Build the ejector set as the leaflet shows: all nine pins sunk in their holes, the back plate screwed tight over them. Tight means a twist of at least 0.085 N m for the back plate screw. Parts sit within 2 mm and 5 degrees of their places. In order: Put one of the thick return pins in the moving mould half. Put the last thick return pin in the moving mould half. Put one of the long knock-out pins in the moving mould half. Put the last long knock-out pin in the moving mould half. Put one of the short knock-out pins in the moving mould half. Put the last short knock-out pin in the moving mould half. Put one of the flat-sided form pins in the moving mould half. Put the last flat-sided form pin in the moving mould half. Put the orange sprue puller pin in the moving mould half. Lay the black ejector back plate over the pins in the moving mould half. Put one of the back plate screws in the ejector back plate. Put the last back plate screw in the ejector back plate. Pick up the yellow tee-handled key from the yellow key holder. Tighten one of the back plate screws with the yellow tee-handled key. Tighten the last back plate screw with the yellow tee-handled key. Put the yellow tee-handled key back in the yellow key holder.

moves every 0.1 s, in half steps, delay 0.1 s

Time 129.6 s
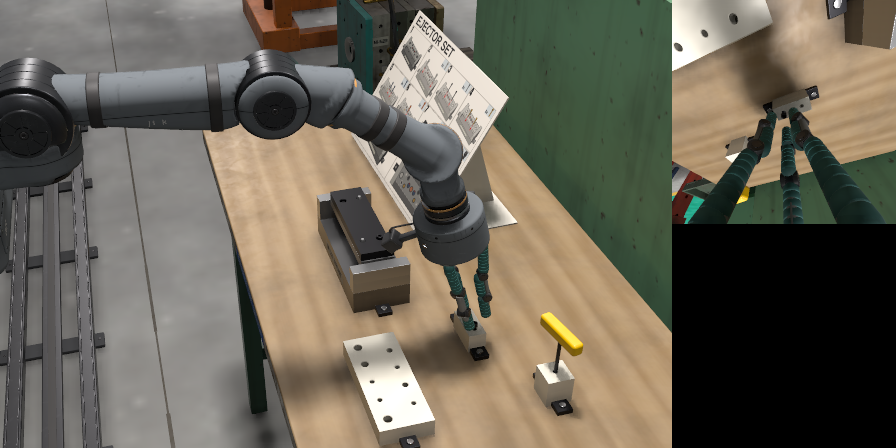C535 R549729519524597505442510581024e480631506

R507522501
hold
hold
R502504499499500498484
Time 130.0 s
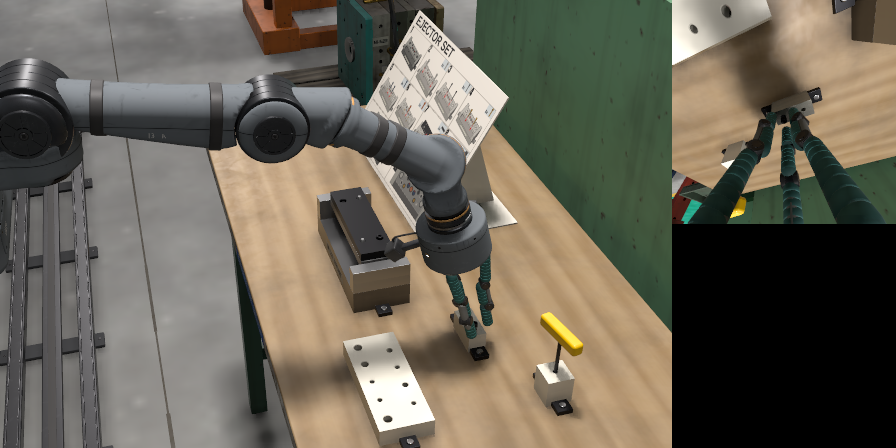C535 R551732519524597505442510581024e479639506

hold
hold
R502502499500500500500
hold
